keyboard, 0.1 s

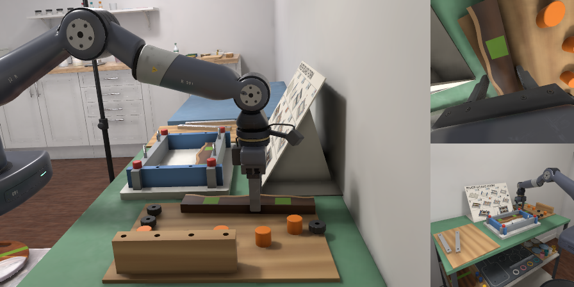R 63 347 756, 0 100 0, -15 0 -99, 64. Base. Camera 379, -2 28 96, 100 7 0

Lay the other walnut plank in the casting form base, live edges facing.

> f1
